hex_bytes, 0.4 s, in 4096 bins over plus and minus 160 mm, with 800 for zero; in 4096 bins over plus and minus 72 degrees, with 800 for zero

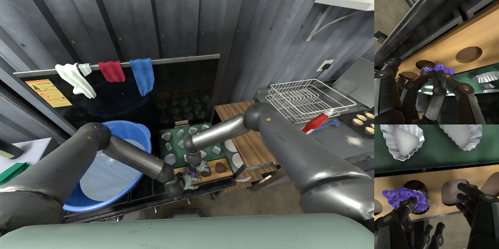R 68 780 270, 16 99 3, 96 -16 21, 83, tips 0 -50 145, 23 50 147, 0 50 147, -23 50 147. L 1 767 236, 23 86 45, -89 -1 46, 0, tips 0 9 145, 23 -77 145, 0 -6 148, -23 -77 145. Base. Head -2 50. Camera 1518, 0 77 64, 100 0 0

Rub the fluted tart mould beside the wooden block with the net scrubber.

7FE96084080080080050680081280180080080080080080080080080074D71085D800800800FFF800800800800800800800800800800800800800800800800800
